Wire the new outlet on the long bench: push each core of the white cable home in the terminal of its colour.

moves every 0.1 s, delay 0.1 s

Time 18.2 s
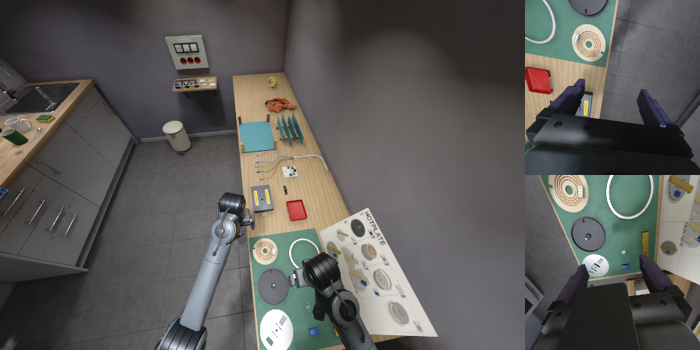C554 R537679268500600500599500514094e576652190 L477679313500600500401500486094e452648229

hold
B502501498
B507504492
B514509483
B521513474
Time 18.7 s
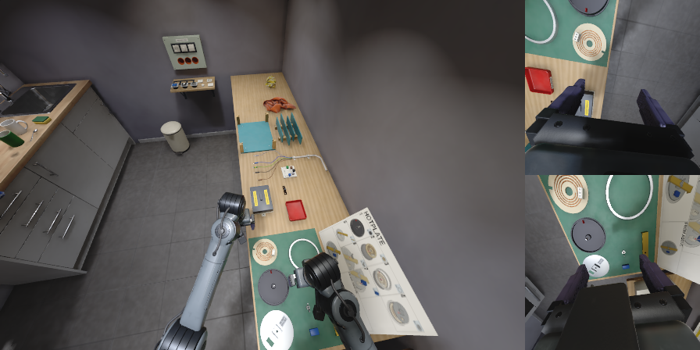C554 R537679269500600500599500513094e575652191 L478679315500600500401500488094e451648232

B528517467
B534520460
B539524453
B544526446
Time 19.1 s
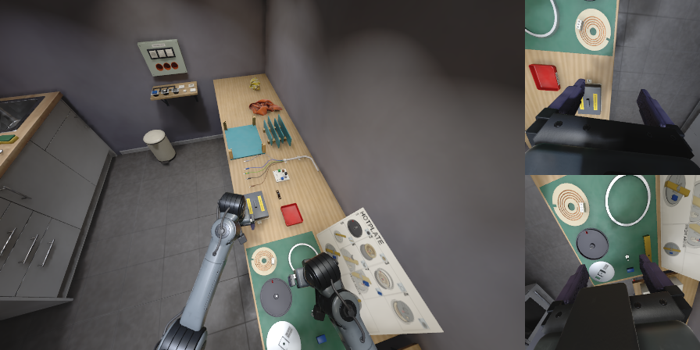C554 R535678269500600500599500512094e572650191 L476677316500600500401500489094e448646233

B549528441
B554530437
B557532433
B558533431
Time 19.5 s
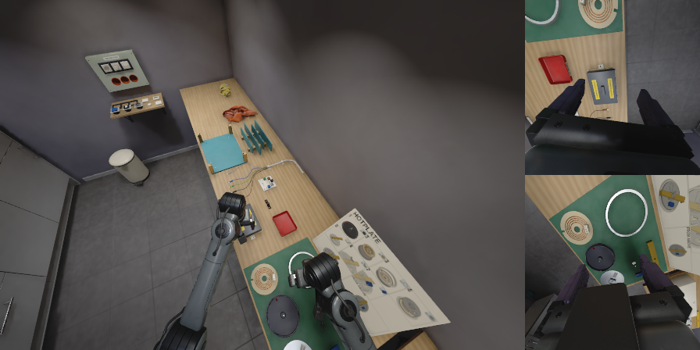C554 R536682271500600500600500509094e571655192 L478682320500600500400500491094e449651238

B560534429
B561534428
B560534428
B559533430
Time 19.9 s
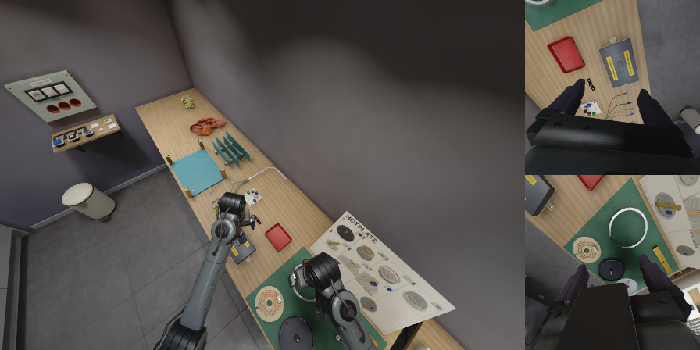C554 R537680270500600500600500509094e572653191 L479679319500600500400500491094e449649237

B557532432
B554530436
B550528440
B546527445
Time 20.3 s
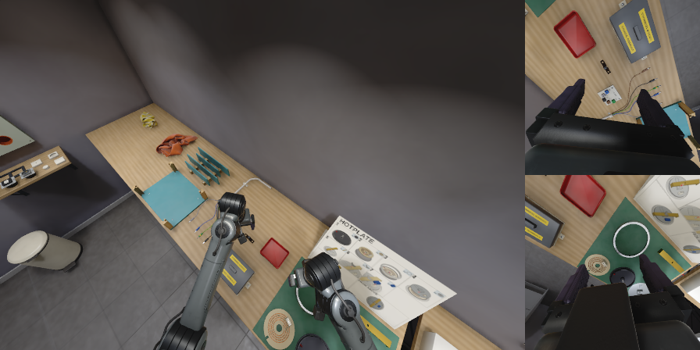C555 R537681269500600500600500510094e573653189 L479680317500600500400500491094e450649234

B541524451
B536521458
B530518464
B523514472
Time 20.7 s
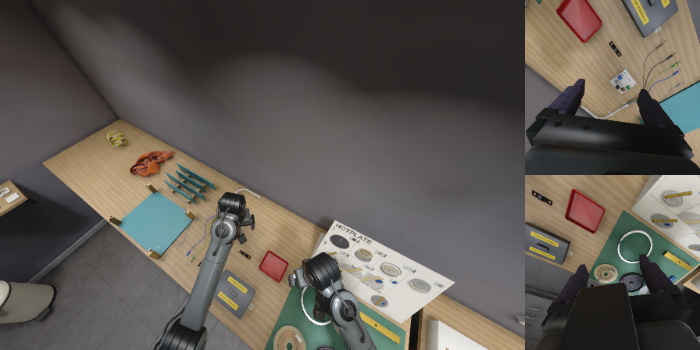C554 R537675269500600500599500512094e574647190 L477674315500600500401500488094e450643232

B516510480
B509506488
hold
hold
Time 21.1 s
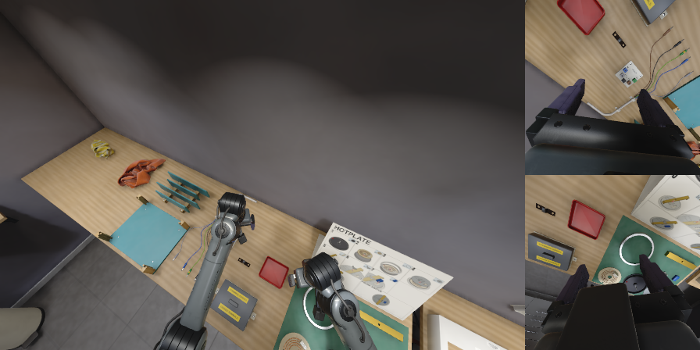C554 R540678266500600500599500515094e579650189 L480677311500600500401500486094e455646227

hold
hold
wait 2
R500501500 L500501500
R500507500e500507500 L500507500e500507500
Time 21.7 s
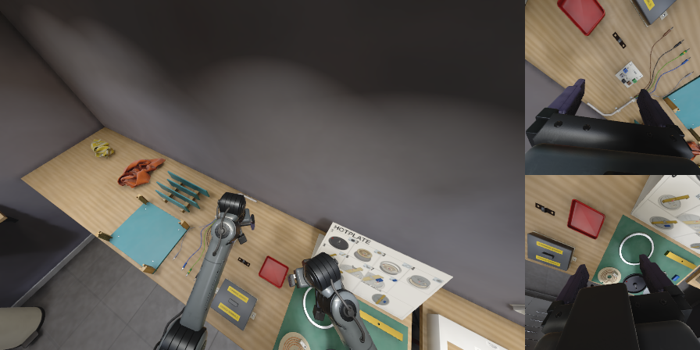C554 R540678266500600500599500515094e580650189 L480677311500600500401500486094e455646227

R500515500e500516500 L500515500e500516500
R500521500e500521500 L500521499e500521500
R500521500e500521500 L500521500e500521500
R500519500e500521500 L500519500e500520501
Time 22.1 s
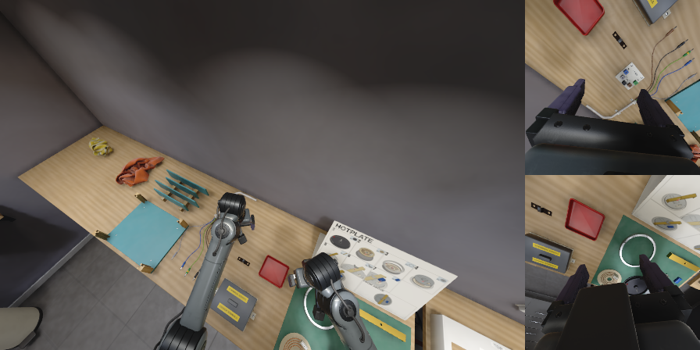C554 R537683270500600500599500515094e576656193 L477682315500600500401500486094e452652232

R500512500e500514501 L500512500e500514501
hold
hold
hold
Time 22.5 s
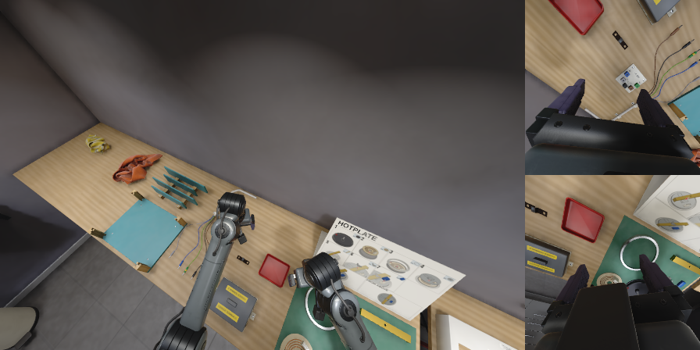C554 R539680266500600500599500514094e578653188 L479679311500600500401500486094e453649227

hold
hold
L500500501
L498498504502503501500
L495494511506509504500
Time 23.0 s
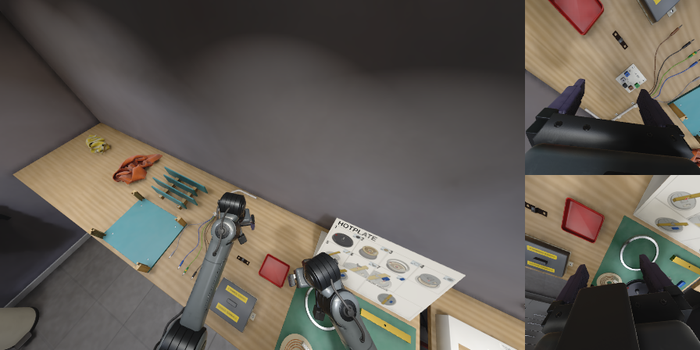C554 R539680265500600500599500514094e578653188 L479680311500600500401500487094e453649228

L492490519510516507500
L490486526514522510500
L490482531517529513500
L491478533518535517500
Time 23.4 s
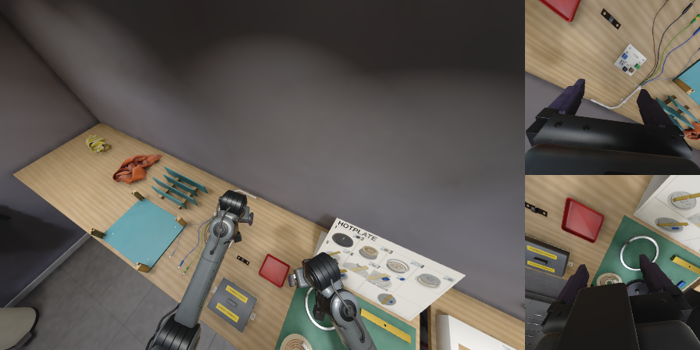C554 R539680265500600500599500514094e578653188 L476675320490598519402487514094e445648231

L494474534518541521500
L498473531518545524500
L501476526516549528500
L504482518514552533500e450480510
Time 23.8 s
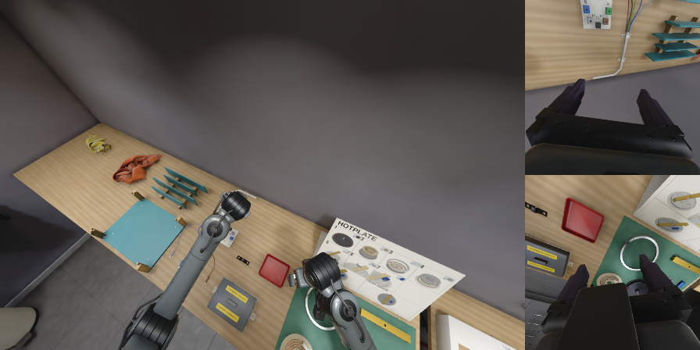C554 R539680265500600500599500514094e578653188 L474663334483582554438448560094e427641238

L506489509511554536500
L505500498508554538500
L501511488504554538500e450469501
L494522477501552538500e454470495
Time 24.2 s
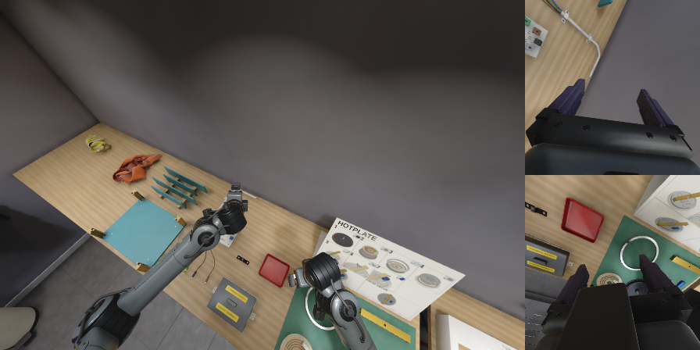C554 R539680266500600500599500514094e578653188 L476660337496566575532429564094e404629240

L488530467498550536500e455468492
L478535461495547533500e459467490
L471536455492543530500e463467488
L467535450491538525500e468469486
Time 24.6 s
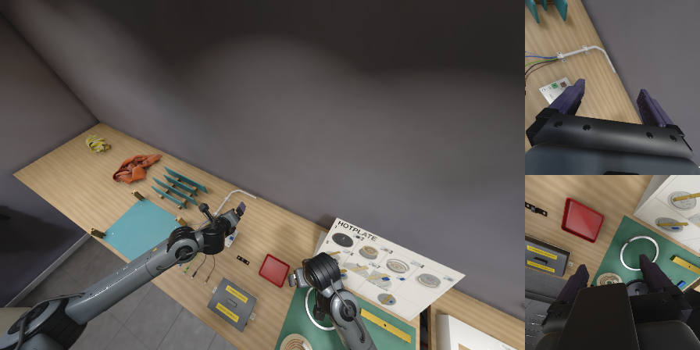C554 R539680266500600500599500514094e578653188 L469674322514572568593467516094e386615236

L466532450490534521500e472472484
L466527452489529517500e477476484
L470521456490524513500e482479486
L475516462491519509500e485483488
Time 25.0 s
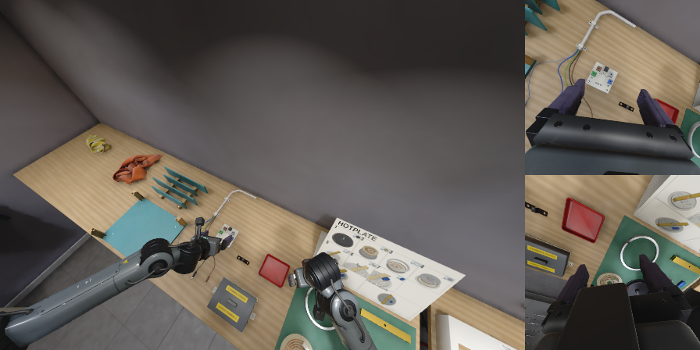C554 R539681266500600500599500514094e578653188 L454687300519586548595496470094e375604229

L480511471493514506500e490487491
L487507481495509504500e494492494
L494503490e497496497
hold
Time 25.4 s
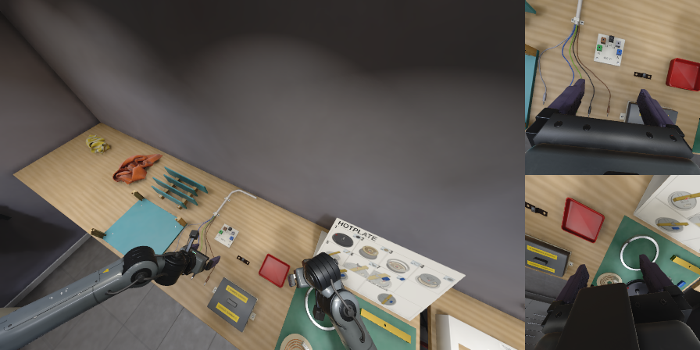C554 R539680265500600500599500514094e578653188 L446691289519591536588500453094e372600226

hold
L500500502500500500500
L500500501
L499501497498500501460
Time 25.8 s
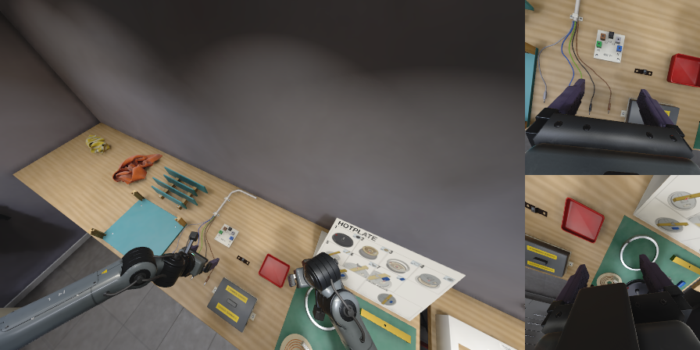C554 R539680265500600500599500514094e578653188 L446692288519591536588500453094e372600226

L497505490495500503460
L495510484491500505460
L493514479488500506500
L492518478486500507500
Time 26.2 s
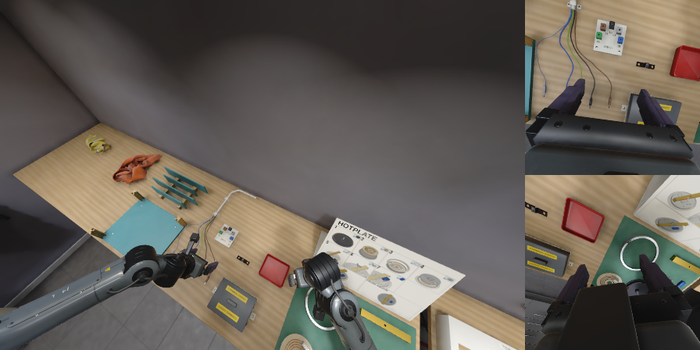C554 R539680265500600500599500514094e578653188 L444695283514595527588500453093e374601229

L493522478485500508460
L494524480485500508460
L495525482485500508462
L495525485486500507500
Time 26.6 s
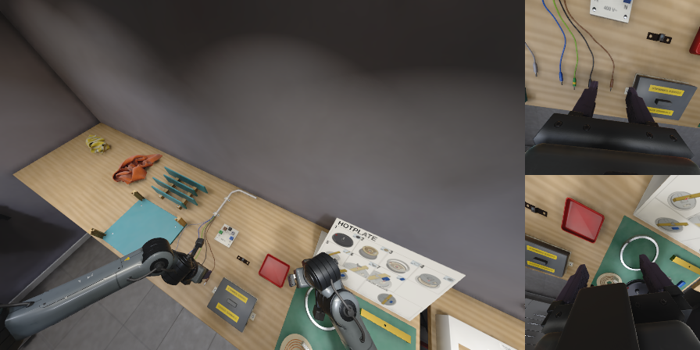C554 R539680265500600500599500514094e578653188 L441704274503600505588500453037e382606238

L497523490488500506500
L498520493489500506500
L499517497491500505500
L499512499494500504500
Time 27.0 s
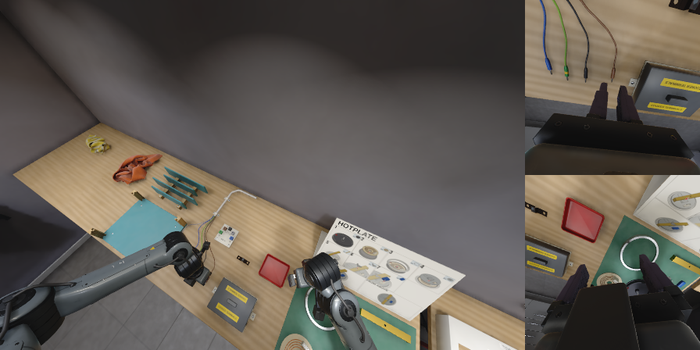C554 R539680265500600500599500514094e578653188 L440714270494599487588499453020e391611245

L499506499497500502500
hold
hold
hold
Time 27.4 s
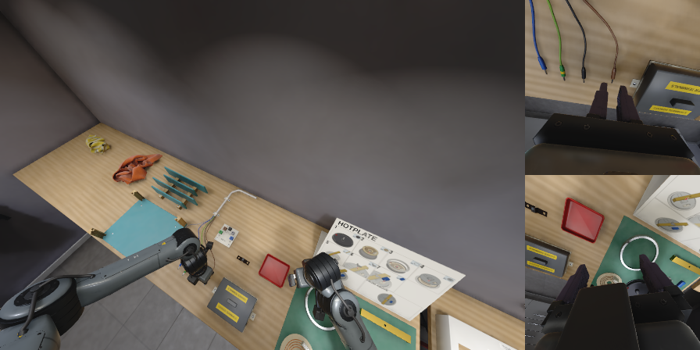C554 R539680265500600500599500514094e578653188 L440717269491598483588500453020e393612246

L501507503
L502516506500499500500
L503521505500498500500
L502521503500497500500
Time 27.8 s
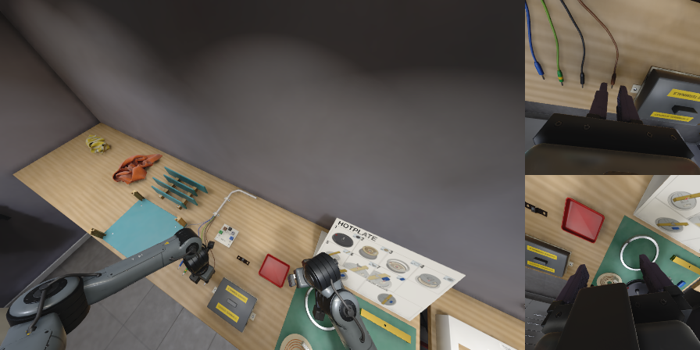C554 R539680265500600500599500514094e578653188 L441722271492598483589499454020e396615247

L501519502
L500516501
L500512500
L500508500
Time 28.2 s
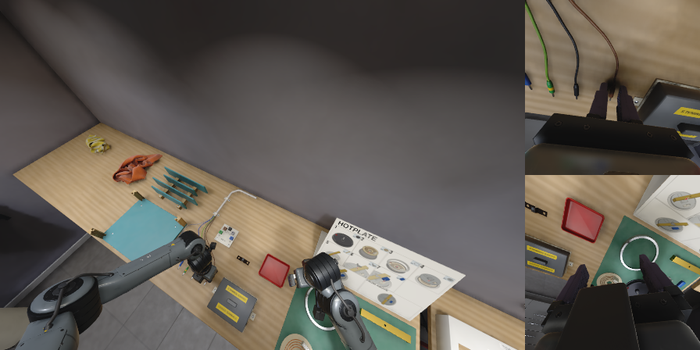C554 R539680265500600500599500514094e578653188 L441730272492598482590499456020e400618247

hold
L500502500
L500502500500500500480
hold
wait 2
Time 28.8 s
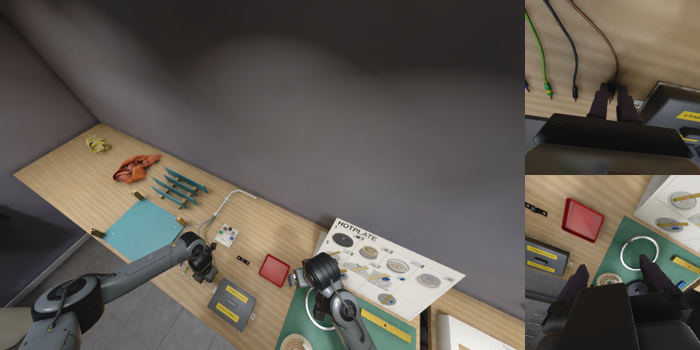C554 R539681265500600500599500514094e578653188 L441730272491598482590500456017e400619247

hold
hold
hold
hold
L502495502505500497500
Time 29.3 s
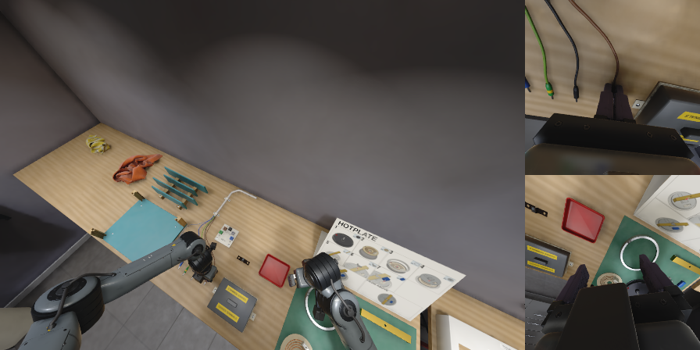C554 R539680265500600500599500514094e578653188 L440730272491598482590500456007e400619247

L503487506510500495500
L502481511514500493500
L504479518516500492500
L505480523516500491500
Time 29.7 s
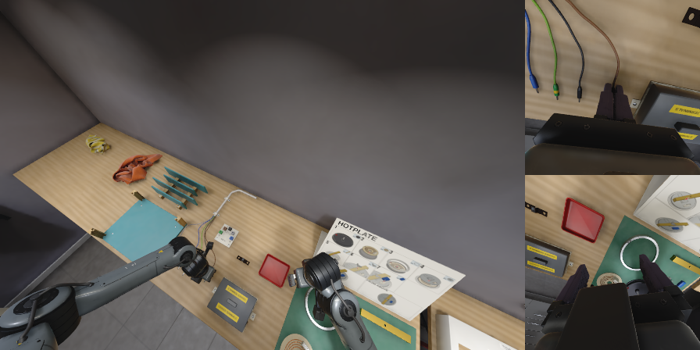C554 R539680265500600500599500514094e578653188 L442723277501600502590500456007e389614240

L506482526516501491500
L506484529517501492500
L506486531517500492500
L506488531516500491500
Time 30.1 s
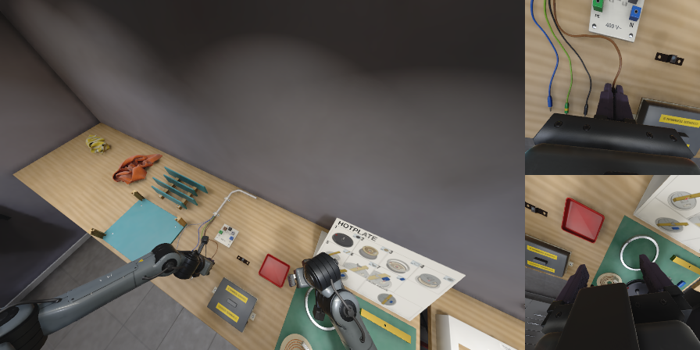C554 R539680265500600500599500514094e578653188 L445716289514596526589500455007e381610233

L506489532516501491500e493497491
L507490533517501491500
L507491533517500491500
L506494529517500492500
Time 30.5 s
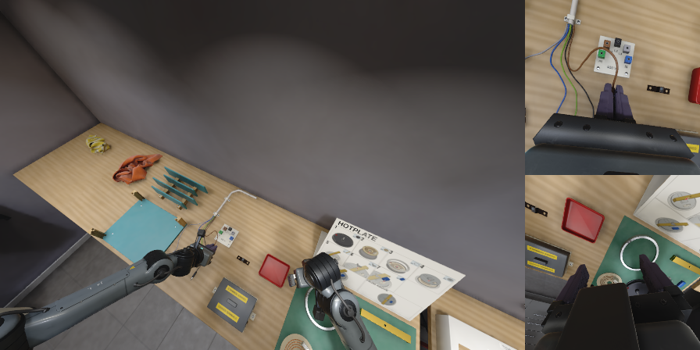C554 R539681265500600500599500514094e578653188 L448711304526584548589499454007e379611230

L506496528517500492500
L506497527517500492500
L506498525517500491500
L506500522516501491500
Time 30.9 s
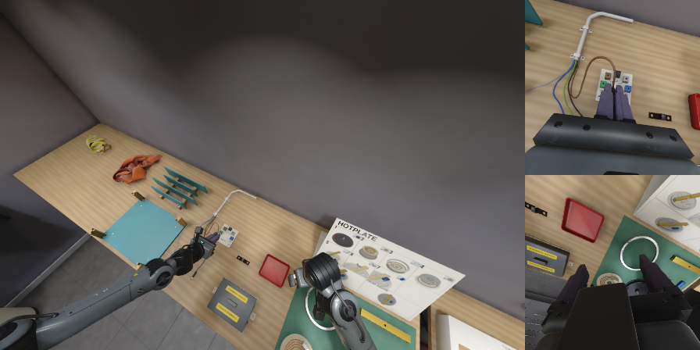C554 R539681265500600500599500514094e578653188 L450709316535565567589499454007e382616228

L506502520516501492500
L506503517517500492500
L505505514517500491500
L503506511516500491500
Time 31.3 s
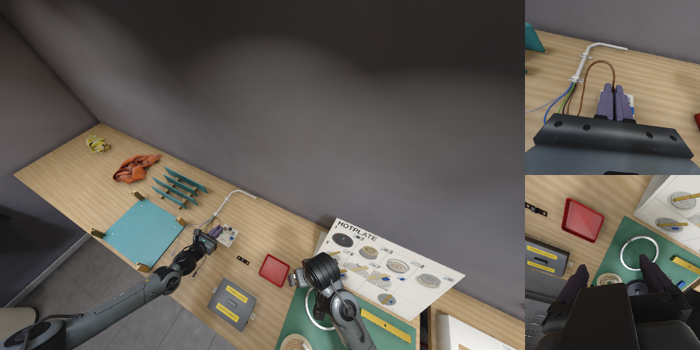C554 R539681265500600500599500514094e578653188 L452710324543542580588500453007e390626227

L503505509516500492500
L503506506513500494500
L502507504509500496500
L501507504
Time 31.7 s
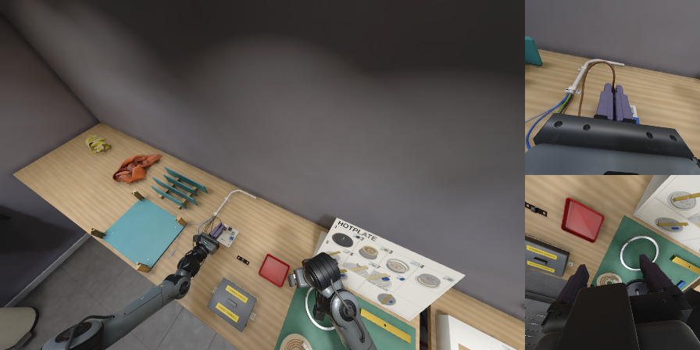C554 R540680265500600500599500514094e578653188 L453713327547521586588500452007e402637226

L502508503501500499500
L501508502
L500507501
L500505501
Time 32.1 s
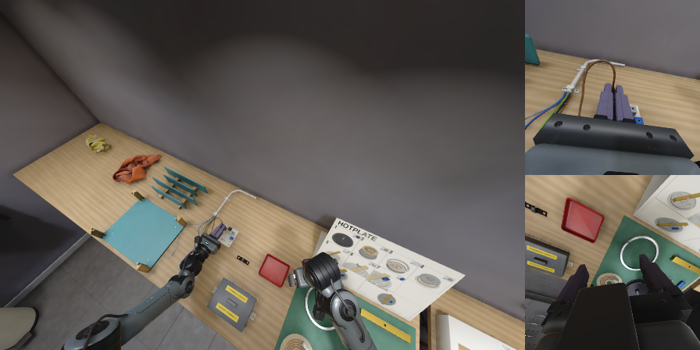C554 R539681265500600500599500514094e578653188 L454716328547520586588500452007e408640227

L500505500
L500505500
L500506500
hold
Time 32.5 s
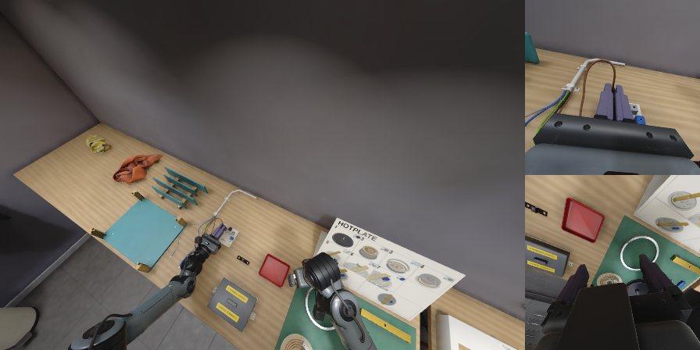C554 R539681265500600500599500514094e578653188 L454717328547518586588500452007e410641227

hold
L500506499
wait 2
L500501500
L500498500
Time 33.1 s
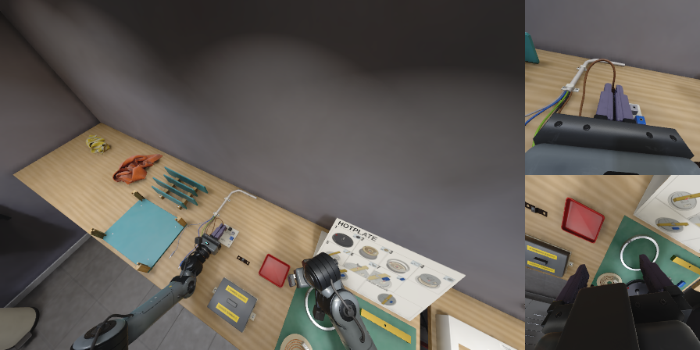C554 R539681265500600500599500514094e578653188 L454717328547519586588500452007e409641227

L500496501
L501498502
L501501501
L501503500
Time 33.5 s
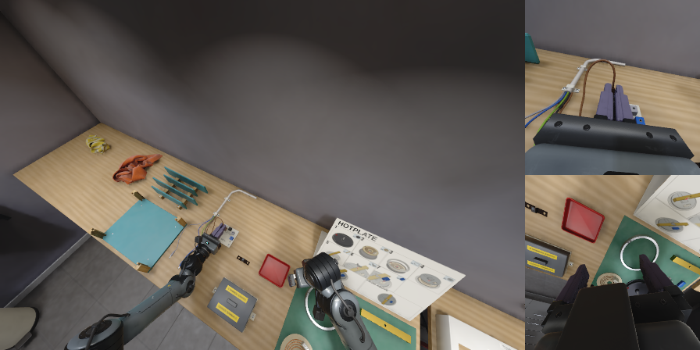C554 R539680265500600500599500514094e578653188 L454716328547520586588500452007e408640227

L500504500
L500504500
hold
hold
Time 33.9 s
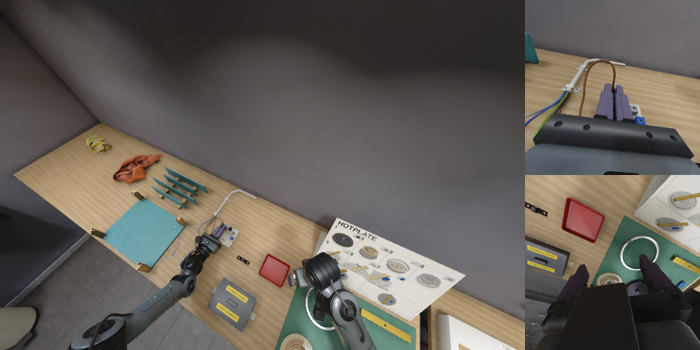C554 R539681265500600500599500514094e578653188 L454717328547519586588500452007e410641227

L500501500
L500498500
L501498501
L501499502
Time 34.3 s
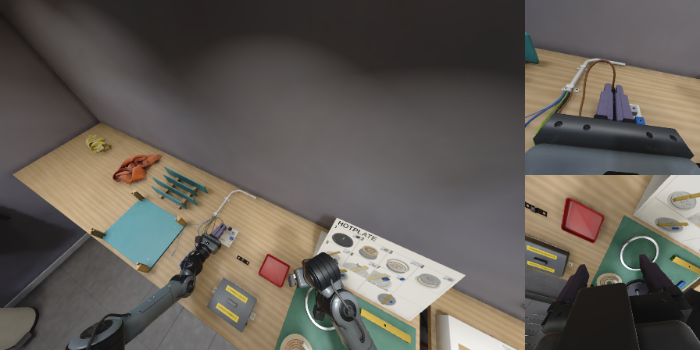C554 R539681265500600500599500514094e578653188 L454716328547520586588500452007e408640227

L501501502
L501503501
L500504500
L500504499
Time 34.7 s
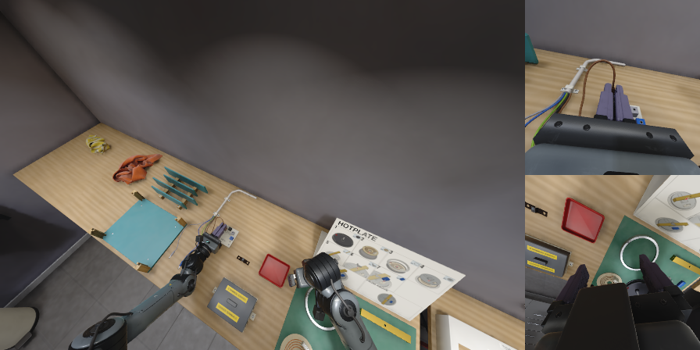C554 R539680265500600500599500514094e578653188 L454717329547519586588500452007e410641227

hold
hold
L500501499
L499499498
L498498496
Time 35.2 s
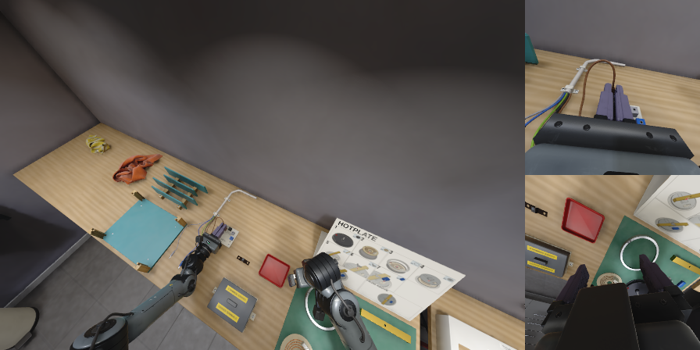C554 R539681266500600500599500514094e578653188 L455717329547520586588500452007e409640227

L497498495
L499501497
L499504499
L500504500
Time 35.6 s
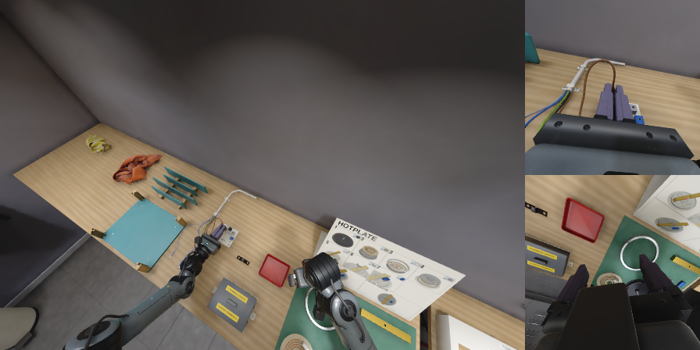C554 R539680265500600500599500514094e578653188 L454717327547520586588500452007e408640227

L500504499
hold
hold
L499503498
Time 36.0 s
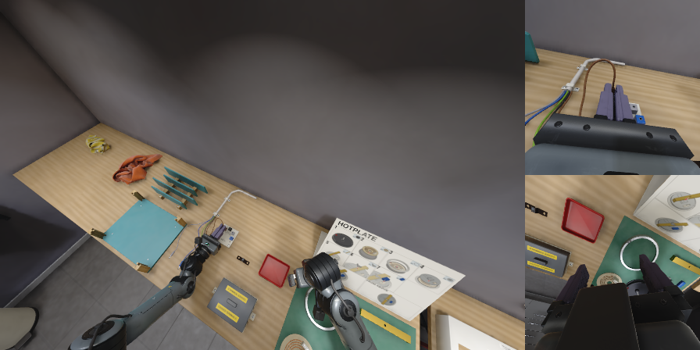C554 R539681266500600500599500514094e578653188 L454717327547519586588500452007e409641227

hold
hold
L498504497
L498507497
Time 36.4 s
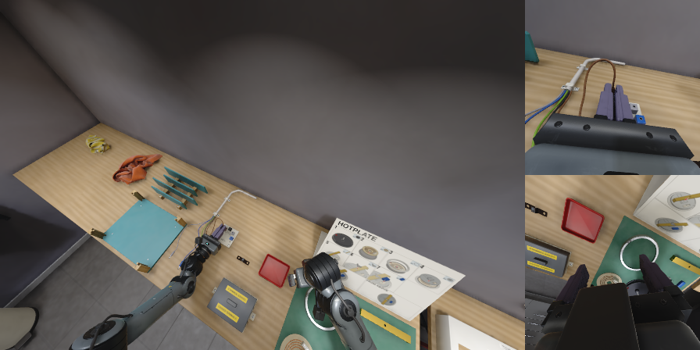C554 R539680266500600500599500514094e578653188 L454718328547519586588500452007e410641227

L498509497
L498509496
L497509496
L497511496
